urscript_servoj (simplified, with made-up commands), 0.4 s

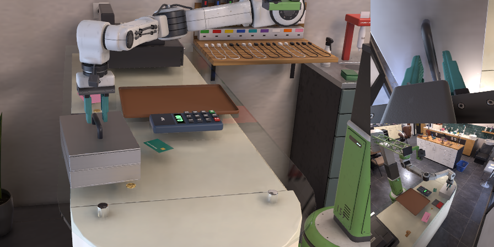R joints 4 81 -81 68 79 -95 146, 939 259 1135, 0 0 -100, -99 -12 0, 32. Torso joints 586. Base. Camera 964 1565 1660, -19 -90 -38, -98 19 3
servoj([0.0704, 1.4222, -1.4136, 1.1933, 1.3709, -1.6570, 2.5538])
rq_move(167)
set_torso([0.586])
set_base([0.000, 0.000, 0.0000])

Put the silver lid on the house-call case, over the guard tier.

servoj([0.1638, 1.4768, -1.3516, 1.4063, 1.4428, -1.7650, 2.6707])
rq_move(22)
set_torso([0.585])
